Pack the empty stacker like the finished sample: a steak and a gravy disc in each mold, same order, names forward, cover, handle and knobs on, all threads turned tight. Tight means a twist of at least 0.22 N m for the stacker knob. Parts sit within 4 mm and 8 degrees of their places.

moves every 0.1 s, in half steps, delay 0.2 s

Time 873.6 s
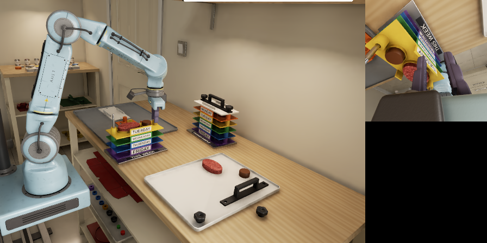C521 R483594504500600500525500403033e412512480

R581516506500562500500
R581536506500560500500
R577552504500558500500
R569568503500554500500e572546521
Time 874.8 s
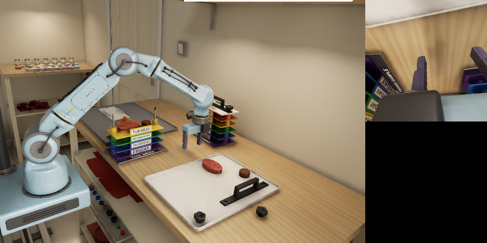C521 R527622508500600500420500440065e454539496

hold
hold
hold
B500491500
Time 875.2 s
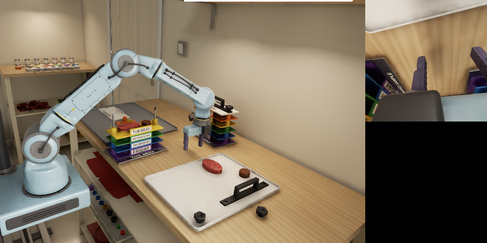C521 R528623508500600500419500442065e454540496

B500477500
B500462500
B500452500
B500450500
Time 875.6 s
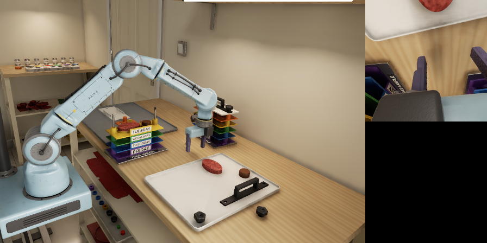C521 R531623503500600500419500442065e457540493

B500455500
B500467500
B500484500
R498500502
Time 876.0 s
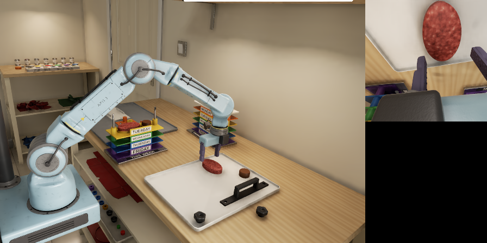C521 R544623486500600500419500442065e469540476

hold
hold
hold
hold
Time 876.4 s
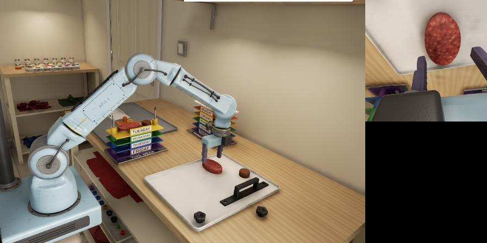C521 R545623485500600500419500442065e471540473

R502516498
R504532496
R504534496
R500526496
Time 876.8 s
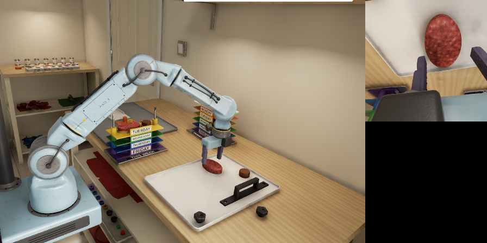C521 R545625484500600500419500442065e472540473

R498514498
hold
R500500500
R500500500500500500487
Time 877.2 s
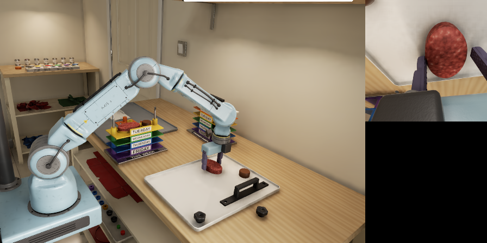C521 R545630484500600500419500442065e473542473

hold
hold
hold
hold
hold
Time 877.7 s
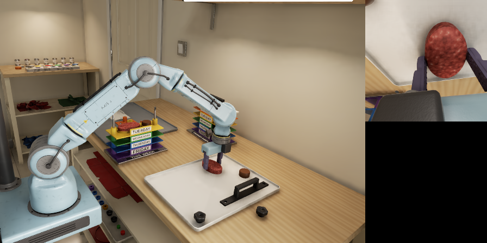C521 R545630484500600500419500442057e473542473

R500500500500500500490
hold
hold
hold
R500480500
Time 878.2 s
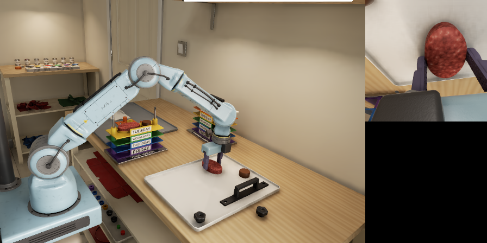C521 R545630484500600500419500442057e473542473

R500460500
R500454500
R500462502
R500476502
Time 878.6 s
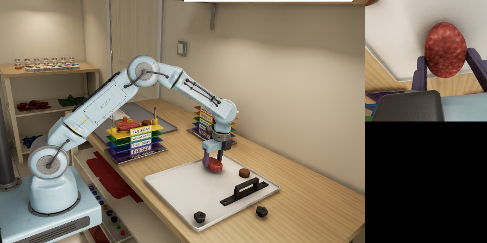C521 R545625484500600500419500442057e472540473

R500490500
hold
hold
R480476522
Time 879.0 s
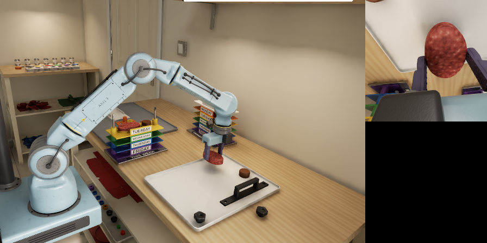C521 R545620484500600500419500442057e471539473

R458452546
R444436560
R442434560
R440430564
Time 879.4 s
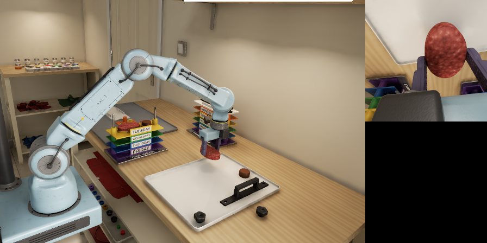C521 R541615489500600500419500442057e466535474

R440430566
R442432564
R440432562
R440434564
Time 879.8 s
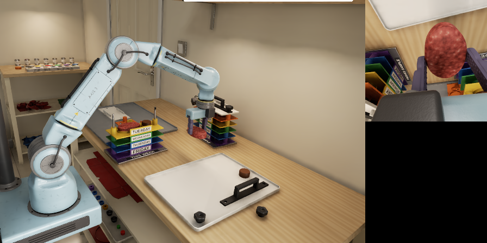C521 R528600502500600500419500442057e453527478

R440434566
R435442571
R433454571498500500500
R429468577
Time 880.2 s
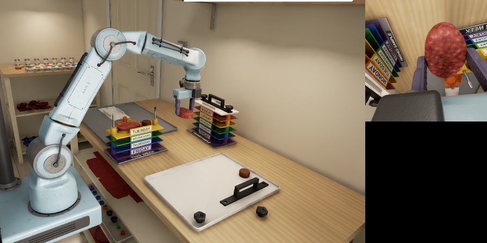C521 R514586516500600500419500442057e443522480

R426480582
R424492582
R424502582
R424516580
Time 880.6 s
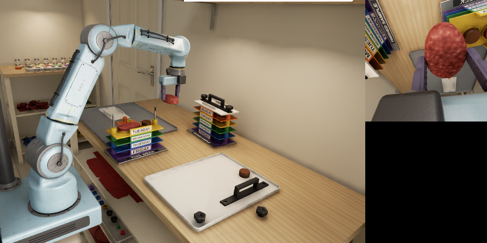C521 R499578533500600500419500442057e435520483

R425532578
R433548571500498500500
R440562564
R442572560
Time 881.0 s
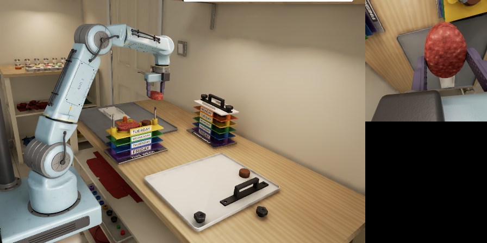C521 R482582550500600500419500442057e429521490

R445576558
R445576558
R447576558
R443578556
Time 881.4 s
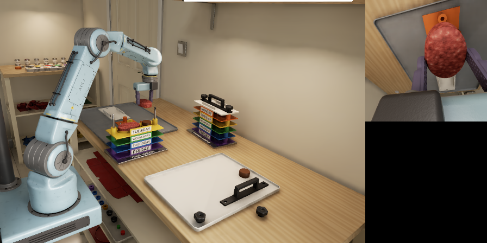C521 R469597563500600500419500441057e426525498

R447576554
R454566547e498532542
R466550538
R482526520
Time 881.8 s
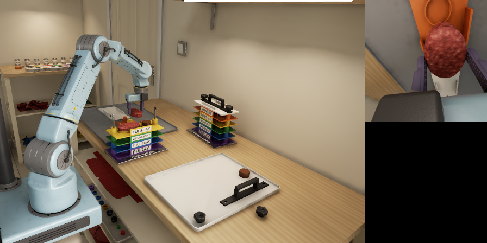C521 R457614576500600500419500441057e423531509

hold
hold
hold
R498500500
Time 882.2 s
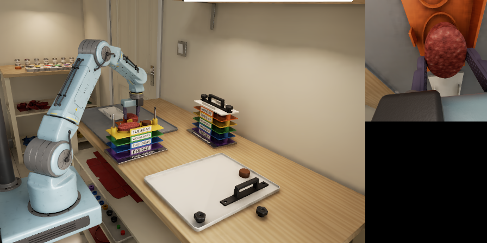C521 R453621581500600500419500441057e423535514

R500512500
R500532500
R502540502
R500534500
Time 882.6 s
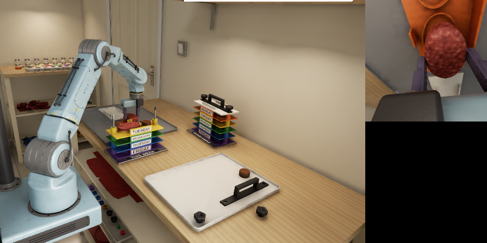C521 R453621581500600500419500441057e423535514

R500520500500500500510
R500508500500500500506
hold
hold
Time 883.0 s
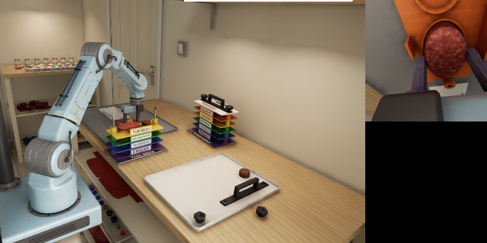C521 R453629581500600500419500441058e424538517

hold
hold
hold
hold
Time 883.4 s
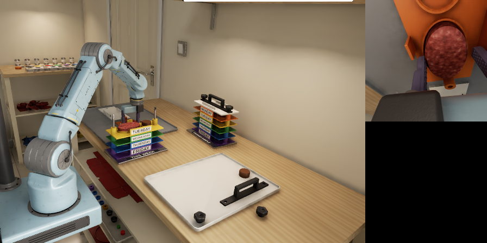C521 R453629581500600500419500441065e424538517

hold
R502464502
R504432498
R505428467
R508446435
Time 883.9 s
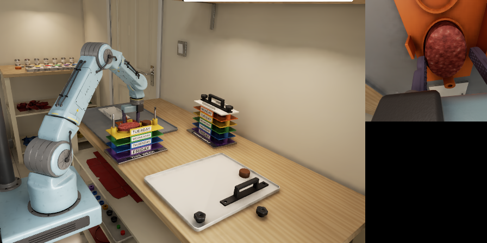C521 R453626581500600500419500441063e424537516

R512450414
R511446406
R508444403
R510444402
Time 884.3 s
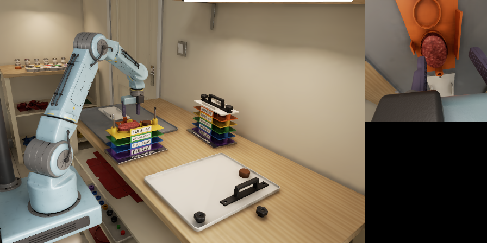C521 R455613569500600500419500441063e422527504

R511446404
R510446400
R510446399
R510448402
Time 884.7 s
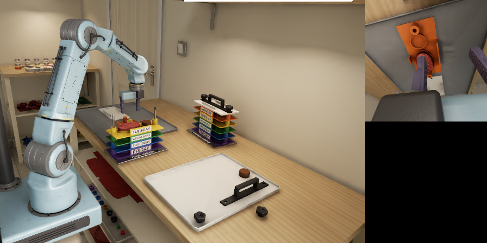C521 R457601548500600500419500441063e418516485

R512450400
R510452402
R510458417
R508466435
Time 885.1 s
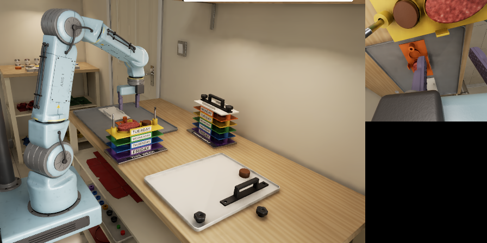C521 R459589526500600500419500441063e413510466

R504482463
hold
hold
hold
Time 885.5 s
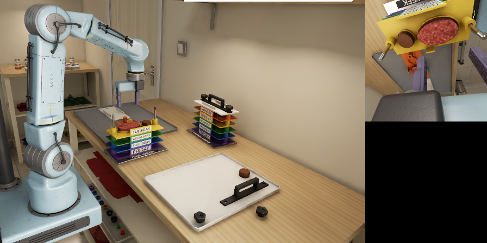C521 R461582512500600500419500441063e408508455

R535512486500500500487
R570524475
R591534469
R595534466
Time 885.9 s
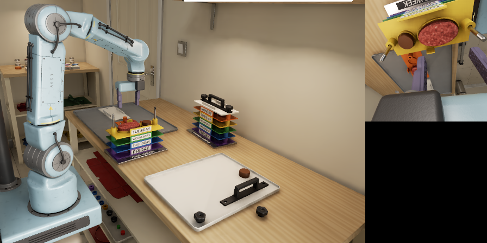C521 R463583511500600500419500441063e409508456

R601536464
R601536464
R597536464
R599536464
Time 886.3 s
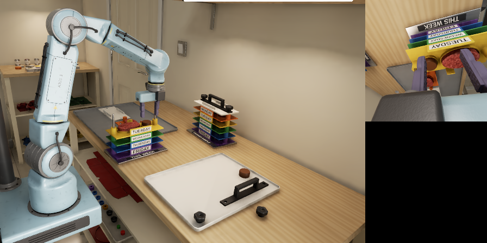C521 R484591504500600500419500441050e420511465

R599536464500500500500
R599536464
R597536466
R597536466
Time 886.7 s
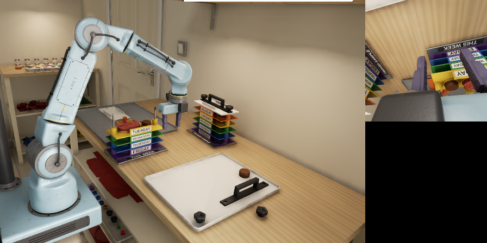C521 R506599497500600499419499441050e435516473

R597536466
R601536464
R599536466502500500500
R599536464
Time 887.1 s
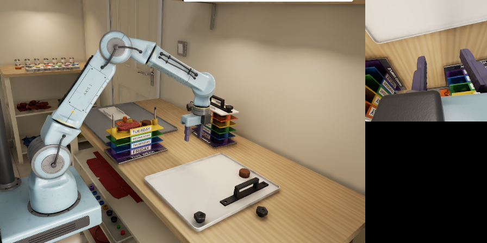C521 R527606489500600499419499441050e453526476

R599538464
R597536466
R595534466
R591534469
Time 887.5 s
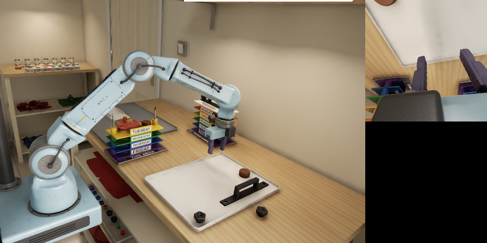C521 R549614481499600500419499441050e471541475

R582530472
R566524477
R539512486
R514506497
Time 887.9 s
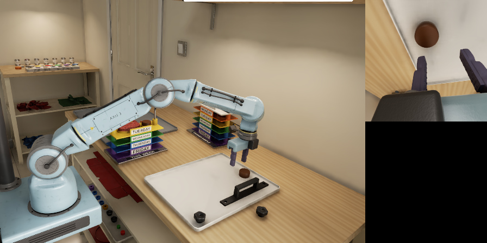C521 R568621475499600500419499441050e488560470

hold
hold
R498514500
R496528502
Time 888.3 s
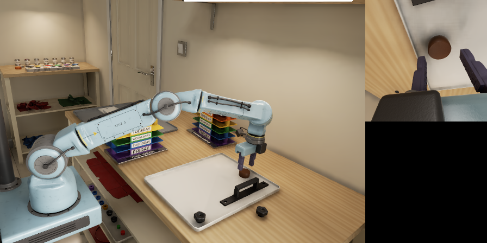C521 R573623473499600500419499441050e492568468

R494530501
R494524499
R496512498
R500506500
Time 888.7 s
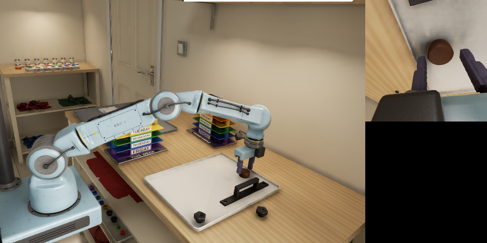C521 R573628473499600500419499441050e492568469

hold
R500500498500500500483
hold
hold
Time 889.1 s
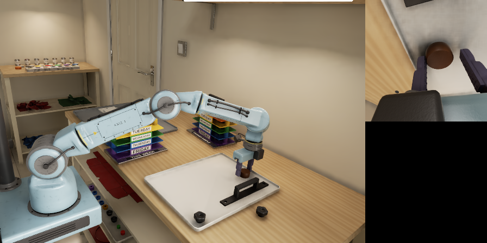C521 R572629473500600500419500441050e492568469

hold
R500500500500500500491
hold
hold
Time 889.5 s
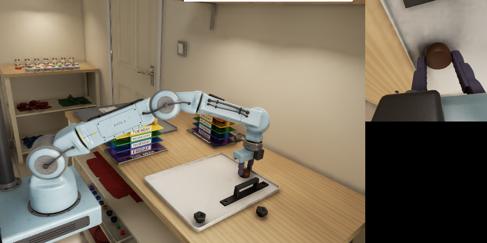C521 R572629473500600500419500441037e492567469

hold
R500480500
R500462500
R500454500
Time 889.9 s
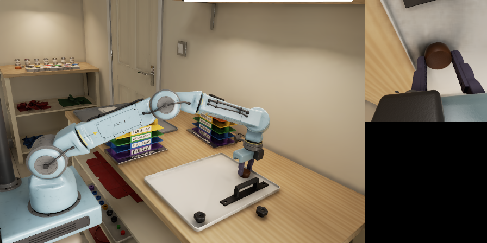C521 R572629473500600500419499441037e492567469

R502462500
R502476500
hold
hold
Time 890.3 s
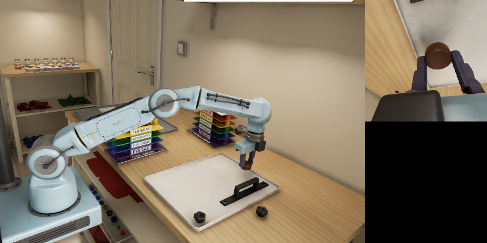C521 R572620473500600500419500441037e491566468

hold
R472486523
R444470546
R426454562
R426458562
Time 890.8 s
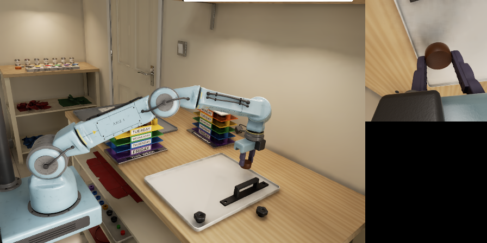C521 R571619474499600500419500441037e489563469

R422456566
R420454568
R424456566
R422456566
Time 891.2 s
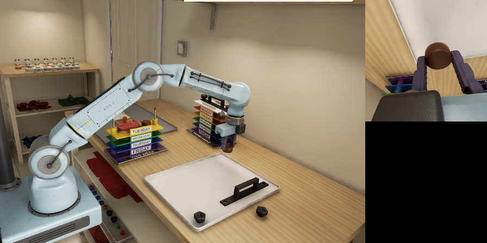C521 R554610488500600500419500441037e474545478

R422458564
R422456566
R422456566
R424458564
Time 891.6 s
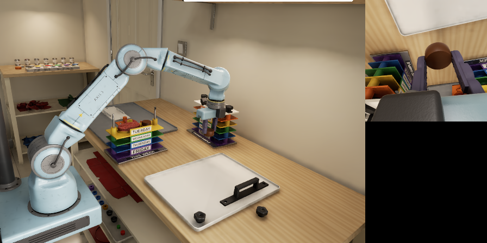C521 R537600502500600500419500441037e460533483

R422456566
R420454566498500500500
R422456566
R422458568
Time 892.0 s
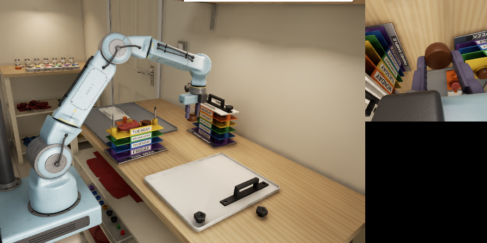C521 R520591516500600500419500441037e446526485

R422460568
R420462566
R418474566
R418488568
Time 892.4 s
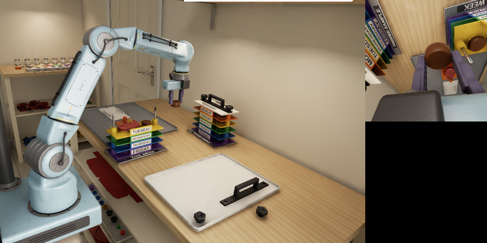C521 R503582530500600500419500441037e435521487

R418514568
R426538562
R439566552
R452584541
